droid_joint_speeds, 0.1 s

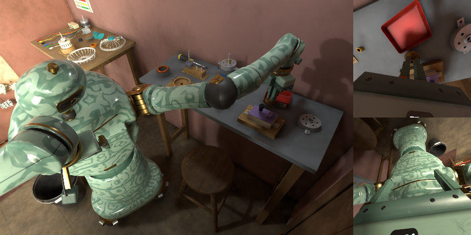R joints 147 11 -80 90 -72 130 -133, 367 3 202, -52 0 -86, -1 -100 0, 110. L joints 139 26 82 71 31 115 -60, 392 694 60, 0 0 -100, 98 -22 0, 11. Torso joints 73. Base. Camera 738 112 610, -62 28 -73, 50 86 -10

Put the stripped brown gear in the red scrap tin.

[0.00, 0.00, 0.00, 0.00, 0.00, 0.00, 0.00, 0.00, 0.34, 0.28, 0.24, -0.49, -0.29, -0.21, -0.96, 1.00, 0.000, 0.000, 0.000, 0.00]
